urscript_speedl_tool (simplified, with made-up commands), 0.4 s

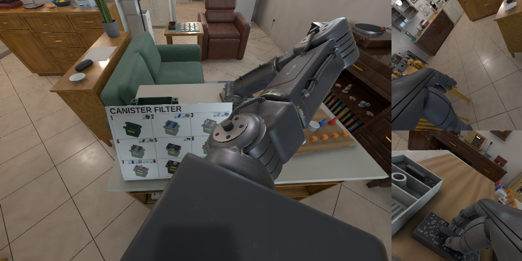R 240 529 548, -3 98 21, 98 0 18, 9, tips 13 29 105, 21 50 106, 5 50 106, -8 34 55, -18 33 50. L -523 161 -83, 0 100 0, 89 0 -45, 81, tips 13 10 103, 18 -89 104, 3 -90 105, -11 -90 102, -24 -88 86. Base. Head -63 52. Camera 1405, 0 78 62, 100 0 0

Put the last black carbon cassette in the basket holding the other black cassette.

right: speedl(in_tool([0.009, -0.002, -0.038, 0.00, 0.00, 0.00]), a=5)
right: rq_move(255)
right: set_thumb([0.005, 0.028, -0.014])
right: set_index([-0.003, -0.015, -0.007])
right: set_middle([0.000, -0.013, -0.008])
right: set_ring([0.000, 0.000, -0.007])
right: set_little([0.003, 0.000, -0.007])
left: speedl(in_tool([0.001, -0.001, 0.000, 0.00, 0.00, 0.00]), a=5)
left: rq_move(0)
left: set_thumb([0.000, 0.000, 0.000])
left: set_index([0.000, 0.000, 0.000])
left: set_middle([0.000, 0.000, 0.000])
left: set_ring([0.000, 0.000, 0.000])
left: set_little([0.000, 0.000, 0.000])
set_base([0.000, 0.000, 0.000])
set_head([0.00, 0.00])
